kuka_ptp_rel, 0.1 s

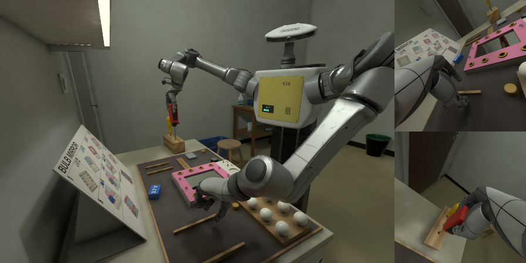R joints 116 86 -113 110 -92 104 -42, 481 -434 250, 1 1 -100, -19 -98 -1, 36, tips 14 25 134, 25 76 135, 7 77 135, -11 76 131. L joints 95 46 -134 83 41 31 50, 714 118 49, 7 -25 -97, -27 93 -26, 27, tips 14 -21 134, 16 -81 135, 7 -47 80, -11 -43 71. Torso joints 685. Base. Camera 1000 444 426, -59 -75 -29, -77 63 -5

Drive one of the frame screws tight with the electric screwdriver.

R: PTP_REL {A1 0.31, A2 -0.98, A3 0.70, A4 0.15, A5 1.03, A6 0.61, A7 0.85}
R: GRIP(21.2)
L: PTP_REL {A1 -0.04, A2 -0.03, A3 -0.02, A4 -0.08, A5 0.01, A6 0.06, A7 0.01}
L: GRIP(27.1)
